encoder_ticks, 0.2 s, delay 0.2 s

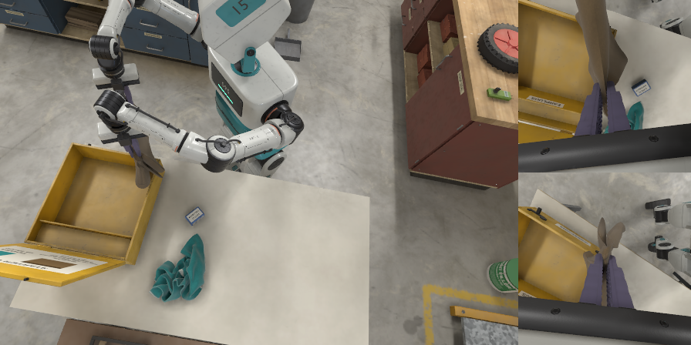R joints 130 32 -108 90 -57 94 -17, 455 -158 367, 0 0 -100, -95 32 0, 7. L joints 112 6 -86 58 105 -107 -54, 520 33 369, 0 0 -100, -95 32 0, 8. Torso joints 398. Base. Camera 549 612 1330, -32 -28 -90, -82 57 11
3523,2413,816,3071,1398,3122,1849,7,3318,2117,1070,2702,3246,835,1433,8,398,0,0,2048

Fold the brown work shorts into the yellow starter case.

3524,2411,816,3071,1399,3124,1851,5,3318,2120,1070,2707,3244,836,1434,5,398,0,0,1889
